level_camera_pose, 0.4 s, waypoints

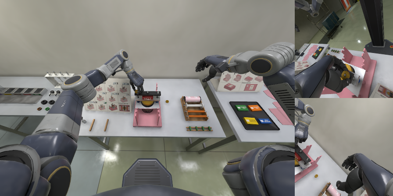R 270 315 393, -7 97 25, -25 -25 93, 49, tips 15 15 124, 21 79 126, 4 79 126, -12 79 122, -27 81 109. L -74 515 463, -1 100 0, -79 -1 61, 20, tips 17 -29 124, 25 -63 125, 6 -64 125, -10 -42 56, -22 -41 51. Base. Head 0 52. Camera 1510, 0 79 61, 100 0 0
R567579348493597525475475593049t500500500i500500500m500500500r500500500l500500500 L481629366499600500421499561020t500500500i500500500m500500500r500500500l500500500 B500500500 E500500

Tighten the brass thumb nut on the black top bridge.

R567579348494597524475475593049r500501500 L482629366498600500409499542027t500504500i500496500m500496500 E499499
